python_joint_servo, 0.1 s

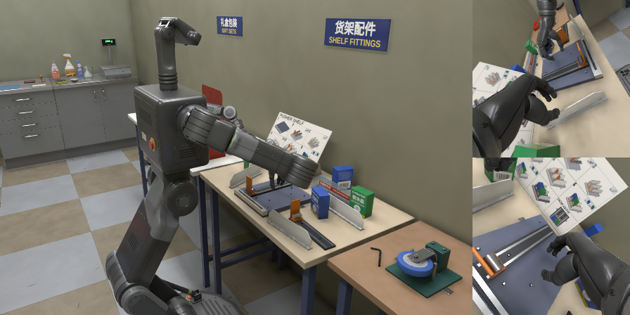R joints 61 31 -89 108 29 -64 65, 430 -28 78, -1 2 -100, 92 38 0, 41, tips 15 20 125, 24 75 126, 7 75 126, -10 40 66, -22 39 60. L joints 58 62 -74 101 101 -49 -45, 425 214 126, 2 -6 -100, -31 95 -6, 22, tips 15 -28 124, 24 -65 125, 6 -65 125, -10 -40 66, -22 -39 60. Torso joints 375. Base. Camera -423 -1198 786, 45 81 -37, 87 -49 -2
right.servo_j([1.058, 0.549, -1.560, 1.894, 0.499, -1.125, 1.141])
right.gripper.move(0.041)
right.move_thumb(0.015, 0.020, 0.125)
right.move_index(0.024, 0.075, 0.126)
right.move_middle(0.007, 0.075, 0.126)
right.move_ring(-0.010, 0.040, 0.066)
right.move_little(-0.022, 0.039, 0.060)
left.servo_j([1.019, 1.074, -1.297, 1.771, 1.765, -0.847, -0.792])
left.gripper.move(0.022)
left.move_thumb(0.015, -0.028, 0.124)
left.move_index(0.024, -0.065, 0.125)
left.move_middle(0.006, -0.065, 0.125)
left.move_ring(-0.010, -0.040, 0.066)
left.move_little(-0.022, -0.039, 0.060)
torso.move(0.375)
base.move(0.000, 0.000, 0.000)

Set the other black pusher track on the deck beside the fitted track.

right.servo_j([1.165, 0.749, -1.616, 1.945, 0.771, -0.850, 0.753])
right.gripper.move(0.042)
right.move_thumb(0.015, 0.018, 0.124)
right.move_index(0.024, 0.075, 0.125)
left.servo_j([0.976, 1.060, -1.309, 1.738, 1.765, -0.809, -0.838])
left.gripper.move(0.023)
left.move_index(0.024, -0.066, 0.125)
left.move_middle(0.006, -0.066, 0.125)
left.move_ring(-0.010, -0.040, 0.065)
left.move_little(-0.021, -0.039, 0.059)
torso.move(0.376)
